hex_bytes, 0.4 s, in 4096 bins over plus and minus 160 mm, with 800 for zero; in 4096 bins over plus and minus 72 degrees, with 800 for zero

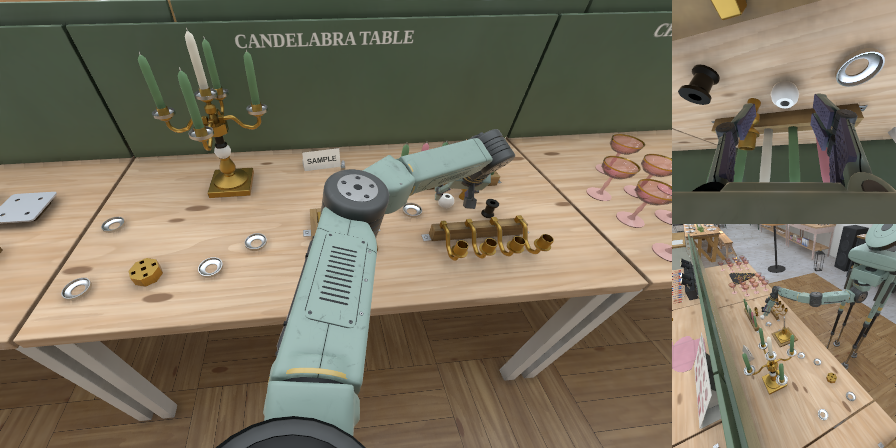R 333 543 680, 6 85 53, -99 0 11, 72. Base. Camera 1350, 0 70 71, 100 0 0

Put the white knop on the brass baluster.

82781D9A47FF7F180166F800800800
